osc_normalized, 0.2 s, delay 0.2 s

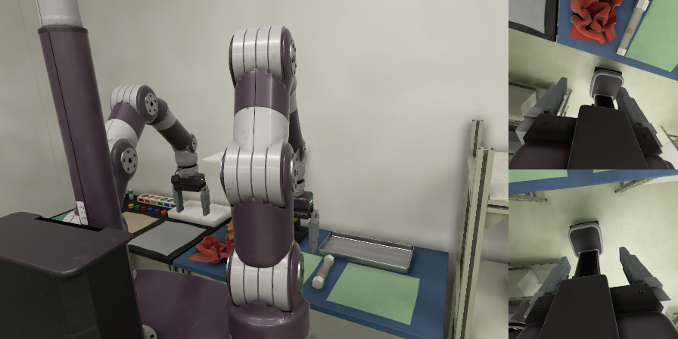R 323 -135 1097, 0 0 -100, 0 -100 0, 94. L 493 273 1062, 0 0 -100, 2 -100 0, 94. Base. Camera -347 -382 1480, 86 43 -27, 43 -90 -6

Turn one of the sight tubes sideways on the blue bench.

[0.000, 0.000, 0.000, 0.000, 0.000, 0.000, -1.00, -0.058, 0.067, -0.001, -0.002, -0.001, 0.007, -1.00, 0.053, -0.055, -0.007]
